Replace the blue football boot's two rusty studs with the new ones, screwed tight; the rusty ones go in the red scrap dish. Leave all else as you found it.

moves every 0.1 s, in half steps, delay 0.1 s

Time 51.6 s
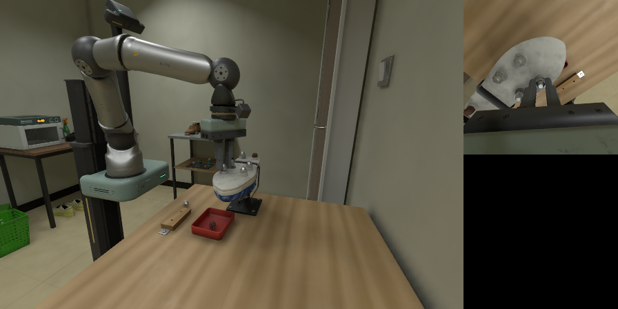C514 R498548381500600500414500449016e411476400

R500502500500606500500
R500502500501608502500
R500502500501608502500e512484524
R500502500498606501500
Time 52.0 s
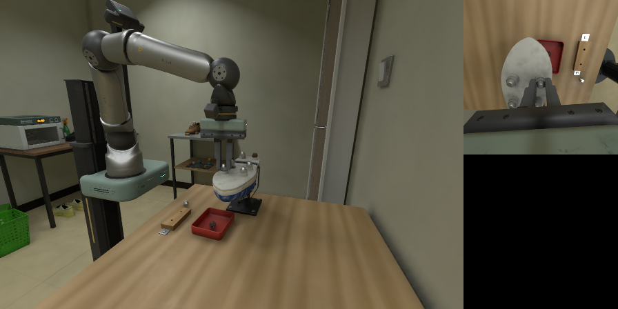C514 R498548381500600500404500527016e413471407

R500502500498606501500
R500502500501606502500
R500502500501606502500
R500502500500606500500e512490521
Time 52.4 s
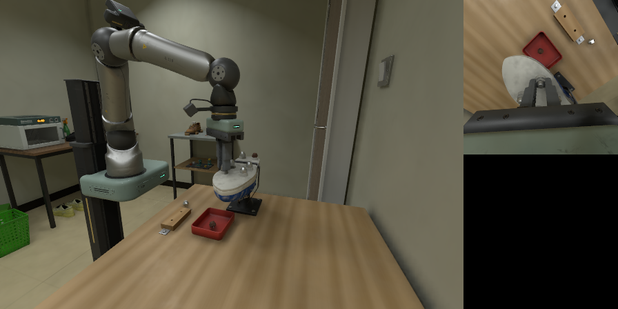C514 R498548381500600500454500589016e416468413

R500502500500606500500
R500502500501606502500
R500502500501606502500
R500502500500606500500
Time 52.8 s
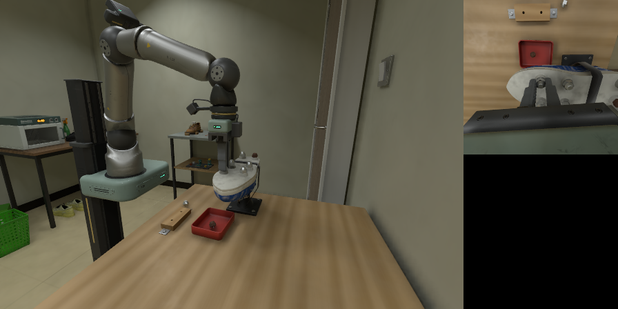C514 R498548381500600500532500595016e419465418

R500502500498606501500e512494516
R500502500501606502500
R500502500500606500500
R500502500498606501500
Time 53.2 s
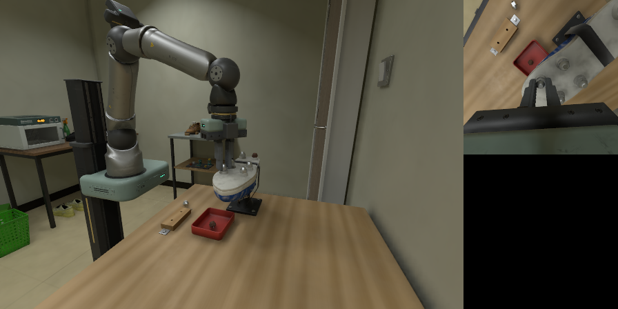C514 R498548381500600500591500542016e422464422

R500502500500608500500
R499502498500606500500
R499502498501606502500
R500502500500606500500e511500512
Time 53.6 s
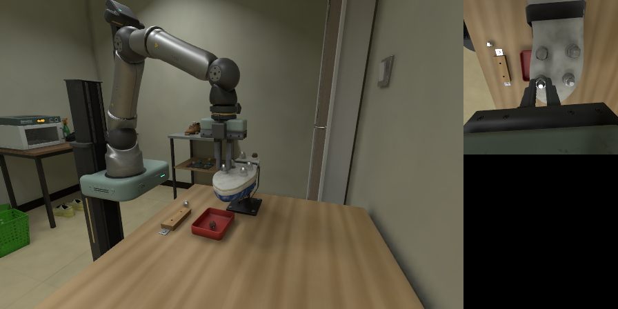C514 R498548381500600500593500462016e425462427

R500502500498606501500
R500502500500606500500
R499502498500606500500
R499502498501602502500
